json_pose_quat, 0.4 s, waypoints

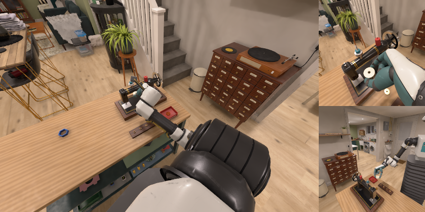R 498 -383 226, 67 24 -70, 33 -94 0, 17, tips 15 23 124, 15 66 126, 6 44 67, -10 41 59, -22 41 54. Base. Head -49 49. Camera 43 -64 732, 43 -50 -75, -76 -65 0
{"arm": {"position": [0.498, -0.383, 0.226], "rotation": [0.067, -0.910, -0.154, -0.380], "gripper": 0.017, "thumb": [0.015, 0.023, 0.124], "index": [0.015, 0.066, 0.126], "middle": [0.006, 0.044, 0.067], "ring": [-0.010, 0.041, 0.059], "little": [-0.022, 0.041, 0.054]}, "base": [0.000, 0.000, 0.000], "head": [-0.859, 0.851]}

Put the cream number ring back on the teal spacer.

{"arm": {"position": [0.566, -0.423, 0.280], "rotation": [0.034, -0.920, -0.080, -0.383], "gripper": 0.002, "thumb": [0.016, 0.030, 0.123], "index": [0.016, 0.060, 0.124], "little": [-0.021, 0.041, 0.054]}}
